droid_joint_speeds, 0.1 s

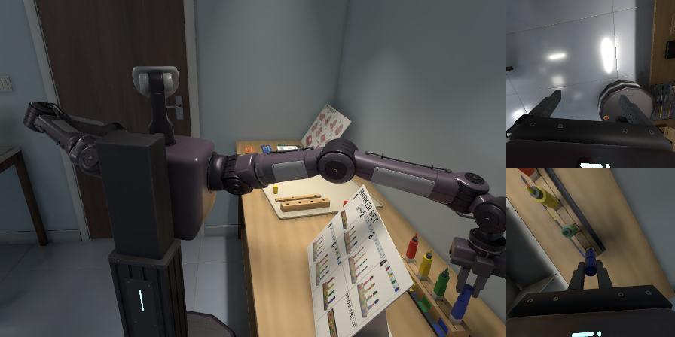R joints 32 119 -117 34 -40 77 -125, -120 -821 151, 0 0 -100, -29 -96 0, 21. L joints -35 116 18 114 -64 12 128, 404 381 3, 0 0 -100, 0 -100 0, 110. Torso joints 581. Base. Camera -757 -399 706, 90 14 -41, 17 -99 2

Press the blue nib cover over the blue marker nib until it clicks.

[0.06, -0.02, -0.04, 0.00, 0.01, -0.04, 0.00, 0.89, 0.01, 0.00, 0.00, 0.01, -0.01, 0.00, 0.01, 0.00, -0.001, 0.000, 0.000, 0.00]
